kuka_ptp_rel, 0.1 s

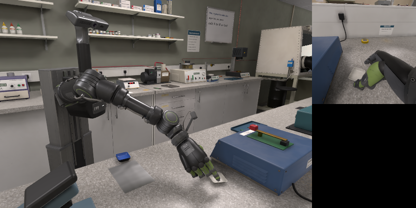R joints 114 27 32 66 72 33 -42, 725 -233 42, 57 31 -76, 45 -89 -2, 45, tips 16 8 114, 17 88 112, 6 50 71, -12 46 64, -26 44 58. Torso joints 770. Camera 736 -793 406, -33 91 -26, 94 35 0

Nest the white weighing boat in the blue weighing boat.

PTP_REL {A1 -0.36, A2 -0.14, A3 0.09, A4 -0.57, A5 0.29, A6 -0.15, A7 -0.36}
GRIP(44.5)
